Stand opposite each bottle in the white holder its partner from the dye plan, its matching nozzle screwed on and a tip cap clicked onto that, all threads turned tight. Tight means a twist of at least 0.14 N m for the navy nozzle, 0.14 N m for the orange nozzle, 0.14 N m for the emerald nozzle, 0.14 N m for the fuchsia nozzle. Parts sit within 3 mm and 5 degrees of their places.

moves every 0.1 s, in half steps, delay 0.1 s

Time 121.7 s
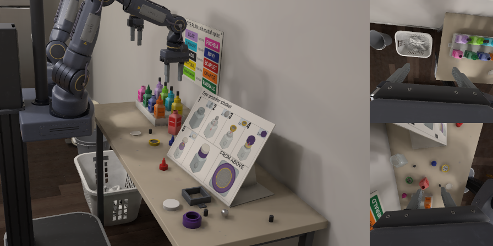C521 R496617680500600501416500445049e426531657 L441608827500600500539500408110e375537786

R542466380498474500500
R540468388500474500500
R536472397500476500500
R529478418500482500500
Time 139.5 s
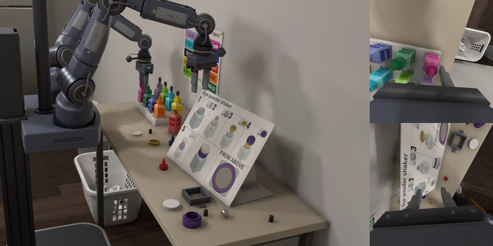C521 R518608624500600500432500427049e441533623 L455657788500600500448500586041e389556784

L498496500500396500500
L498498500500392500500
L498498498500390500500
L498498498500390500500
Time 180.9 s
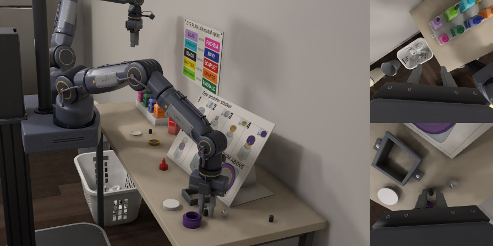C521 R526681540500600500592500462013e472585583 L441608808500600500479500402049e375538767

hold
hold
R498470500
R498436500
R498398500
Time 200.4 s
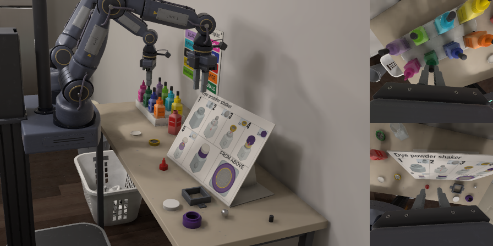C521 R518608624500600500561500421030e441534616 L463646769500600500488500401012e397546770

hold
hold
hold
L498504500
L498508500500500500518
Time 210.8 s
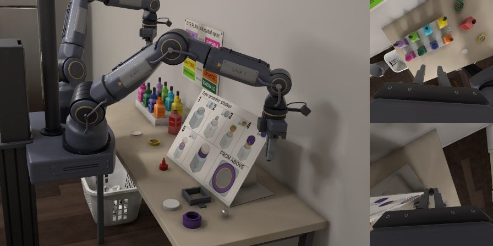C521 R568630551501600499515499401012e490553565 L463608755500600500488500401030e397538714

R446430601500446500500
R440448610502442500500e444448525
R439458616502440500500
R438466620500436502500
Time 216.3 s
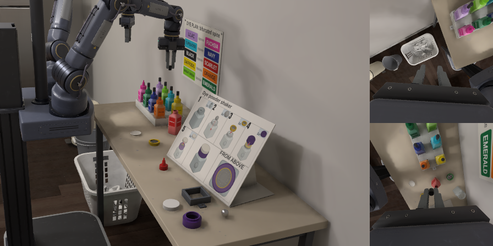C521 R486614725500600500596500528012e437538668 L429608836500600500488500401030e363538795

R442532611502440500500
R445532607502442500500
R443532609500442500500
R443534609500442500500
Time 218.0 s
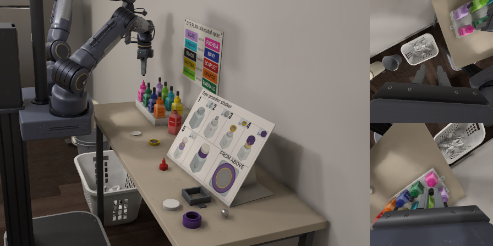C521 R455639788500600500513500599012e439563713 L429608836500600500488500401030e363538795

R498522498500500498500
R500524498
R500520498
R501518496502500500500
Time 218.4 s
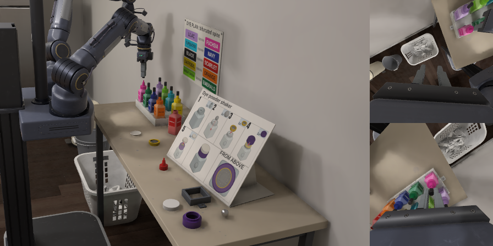C521 R455643788501600500513500599012e439565714 L429608836500600500488500401030e363538795

R499516496
hold
R498502498
hold
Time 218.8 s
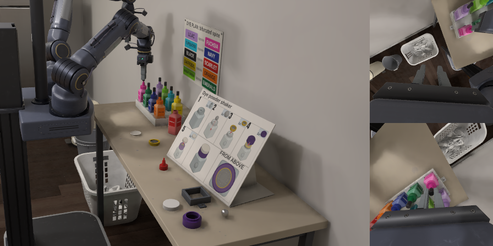C521 R455646788500600500512500599012e440565713 L429608836500600500488500401030e363538795

hold
hold
hold
R499498496
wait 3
R500504498
R500510498
R499516496
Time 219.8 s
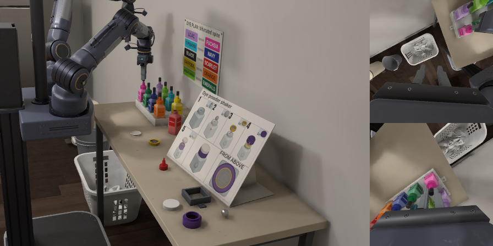C521 R455646788500600500512500599012e440565714 L429608836500600500488500401030e363538795

R499516496
R499522496
R499526496
R499528496
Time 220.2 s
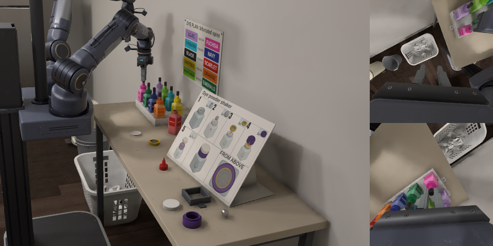C521 R455647788501600501513499599012e440566714 L429608835500600500488500401030e363538795

hold
hold
R499516496
R499506496
R499498496
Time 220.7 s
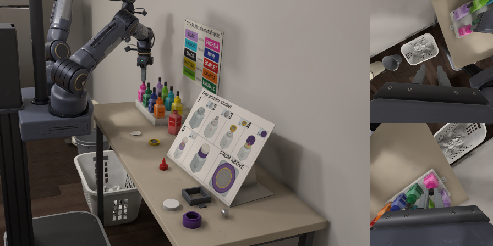C521 R455648788500600501513499599012e440566714 L429608836500600499488500401030e363538795

R499490496
hold
hold
R498496498
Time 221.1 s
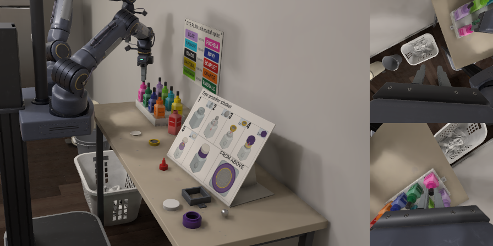C521 R455647788500600500512500599012e440565713 L429608836500600500488500401030e363538795

hold
hold
R499504496
R499508496500500500518
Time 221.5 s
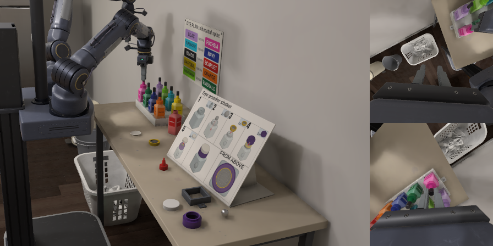C521 R455646788500600500512500599012e440565713 L429608836500600500488500401030e363538795

hold
R498502498
hold
hold
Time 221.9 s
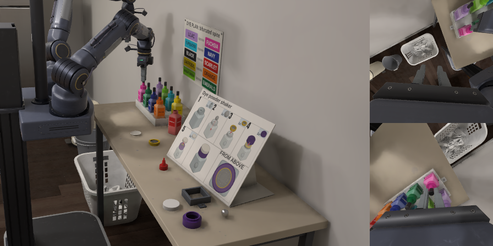C521 R455648788500600500512500599030e440566714 L429608836500600500488500401030e363538795

hold
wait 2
R501474494
R503450486500500500540
R510440453500500500540
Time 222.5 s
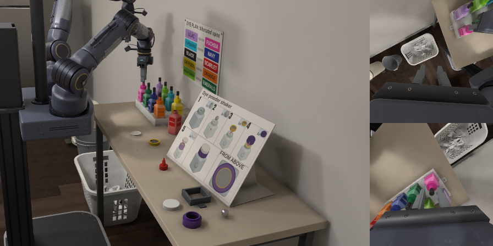C521 R455645787500600500512500599030e440563712 L429608836500600500488500401030e363538795

R518448416500500500540
R525456389500500500540
R524464383500500500540
R525470381500500500533
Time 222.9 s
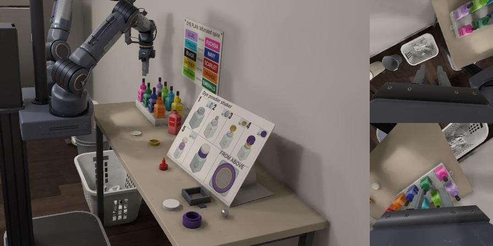C521 R460634767501600501512499599062e443550694 L429608835500600499488500401030e363538795

R525470381
R527470379
R528470377
R527470379
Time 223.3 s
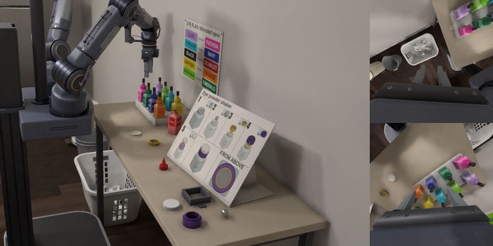C521 R466628742501600501512499599080e442541672 L429608836500600499488499401030e363538795

R528470377
R527470379
R526472383
R526472387
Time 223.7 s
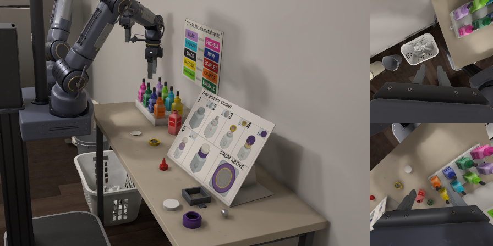C521 R472622718501600501512499599080e435536653 L429608836500600499488499401030e363538795

R521476398
R517480418
R513486439
R507492469
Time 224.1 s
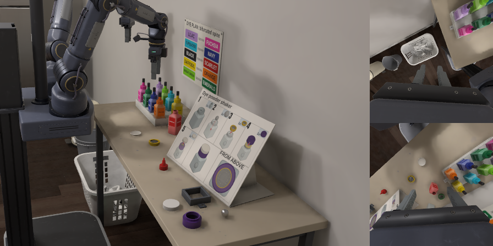C521 R475618702501600501512499599080e428533643 L429608835500600500488500401030e363538795

hold
hold
hold
hold
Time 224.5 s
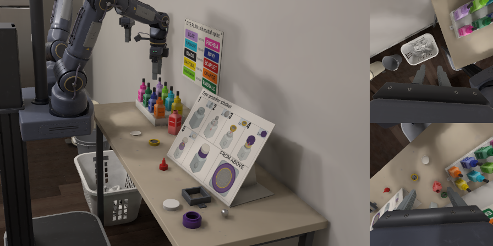C521 R476618699500600500512500599080e427533643 L429608836500600500488500401030e363538795

hold
hold
R498500500
hold
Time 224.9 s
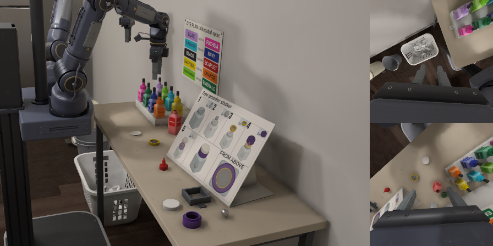C521 R476618699500600500512500599080e427533643 L429608835500600500488500401030e363538795

hold
R498498500
hold
hold
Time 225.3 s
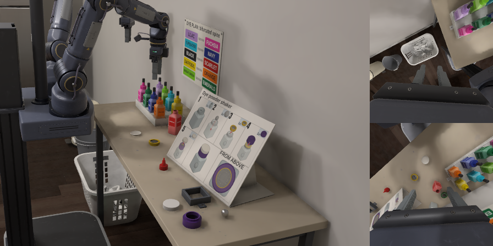C521 R476618699500600500512500599080e427533643 L429608835500600500488500401030e363538795

done
